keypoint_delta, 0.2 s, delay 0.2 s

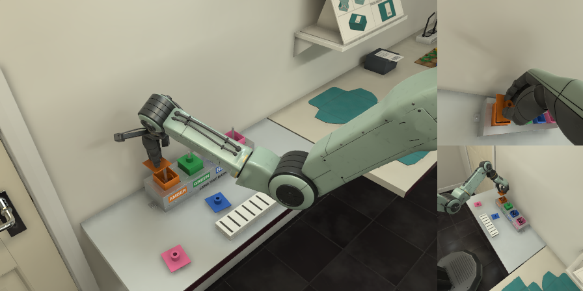R -208 673 802, -1 100 -1, -26 0 97, 15, tips 20 40 148, 30 73 149, 8 74 150, -13 52 67. Base. Camera 843, -2 62 79, 100 4 0

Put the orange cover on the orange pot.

R513505512498500515508500488t501510497i500496499m500493497r500500500 B500500500
